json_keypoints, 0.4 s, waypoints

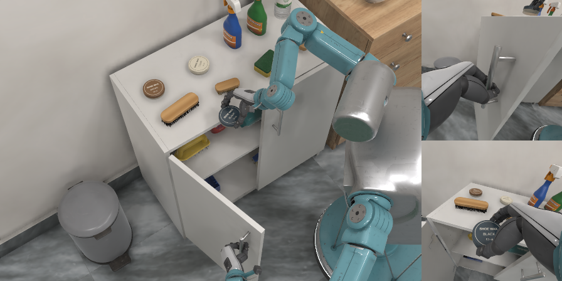R 606 -80 876, 39 30 -87, 60 -80 0, 72, tips 15 4 125, 21 90 126, 4 92 126. L 497 269 647, -40 -69 -61, -87 49 1, 0, tips 14 -46 122, 21 -48 125, 4 -47 123. Camera 427 844 2255, 14 -50 -85, -98 -20 -4
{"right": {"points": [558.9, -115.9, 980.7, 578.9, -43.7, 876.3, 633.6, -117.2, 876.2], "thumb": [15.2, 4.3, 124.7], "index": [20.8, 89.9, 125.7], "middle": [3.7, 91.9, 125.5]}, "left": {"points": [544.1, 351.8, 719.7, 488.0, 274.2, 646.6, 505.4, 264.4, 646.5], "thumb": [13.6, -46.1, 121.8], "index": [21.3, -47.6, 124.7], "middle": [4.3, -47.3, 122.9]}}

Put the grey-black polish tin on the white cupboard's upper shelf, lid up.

{"right": {"points": [531.8, -59.7, 937.3, 557.2, -3.9, 827.2, 590.6, -73.6, 826.7], "thumb": [15.4, 14.8, 125.1], "index": [20.4, 82.9, 125.9], "middle": [4.0, 87.7, 125.3]}, "left": {"points": [543.2, 352.4, 720.6, 487.6, 274.6, 647.3, 505.1, 264.8, 647.3], "thumb": [23.8, -80.2, 100.6], "index": [17.4, -16.5, 104.1], "middle": [5.3, -38.7, 116.9]}}
